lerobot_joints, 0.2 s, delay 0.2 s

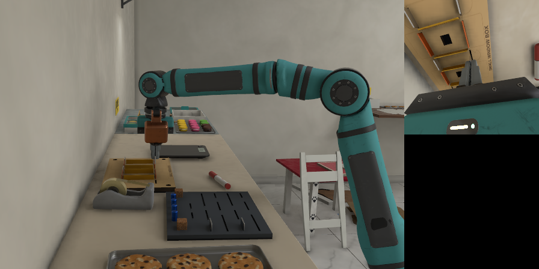R joints 45 13 83 0 84 -117, 578 -514 70, 0 0 -100, -95 30 0, 2. Base. Camera 999 682 404, -43 -88 -20, -90 43 3
{"j1.pos": 44.9, "j2.pos": 12.8, "j3.pos": 83.2, "j4.pos": 0.3, "j5.pos": 83.8, "j6.pos": -117.3, "grip.pos": 2, "forward.pos": 0.0, "left.pos": 0.0, "turn_left.pos": 0.0}

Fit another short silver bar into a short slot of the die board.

{"j1.pos": 45.0, "j2.pos": 12.9, "j3.pos": 83.7, "j4.pos": 0.2, "j5.pos": 83.1, "j6.pos": -117.4, "grip.pos": 0, "forward.pos": -0.1, "left.pos": 0.2, "turn_left.pos": 0.0}
